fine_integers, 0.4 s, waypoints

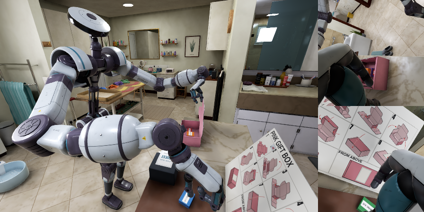R 841 -478 131, 0 1 -100, 97 -23 0, 35, tips 22 20 153, 21 96 154, 8 54 93. L 736 308 180, 38 -30 -87, 63 78 0, 17, tips 21 -32 153, 23 -84 155, 9 -54 93. Base. Camera 835 -812 585, -34 86 -38, 93 36 -3
84078,-47831,13099,-24576,-19423,-78,3519,2152,1956,15303,2116,9614,15449,848,5415,9273,73627,30774,18050,8800,25018,-2243,1691,2140,-3161,15338,2317,-8372,15461,882,-5412,9266,0,0,0

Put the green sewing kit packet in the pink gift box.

85509,-52014,7979,-26152,-17391,-22,3573,2141,1914,15302,2098,9613,15448,847,5455,9257,73594,30767,17913,8803,25034,-2258,1736,2157,-3122,15337,2312,-8315,15456,884,-5427,9307,-17,13,1
